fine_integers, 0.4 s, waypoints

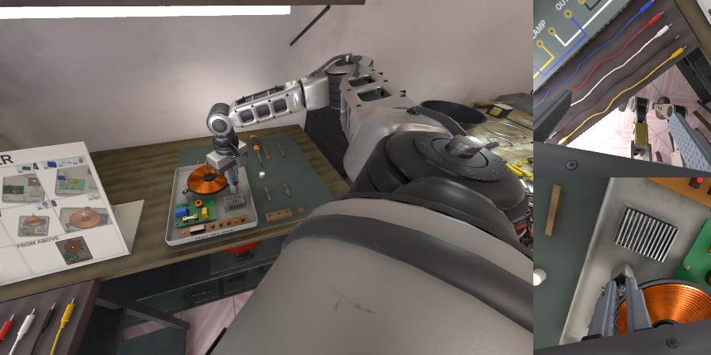R 425 -315 876, 0 0 -100, 5 100 0, 10. L 403 295 1081, 0 0 -100, 0 -100 0, 110. Base. Head -52 45. Camera 90 -64 1288, 44 -56 -71, -79 -62 0
42546,-31499,87596,757,31381,7,987,40325,29528,108062,31397,-4,-21,11000,0,0,0,-9079,7844

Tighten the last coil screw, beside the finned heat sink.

42334,-31538,87596,1900,31390,-56,1253,40305,29515,108085,31397,-2,-9,11000,2,4,1,-9075,7845
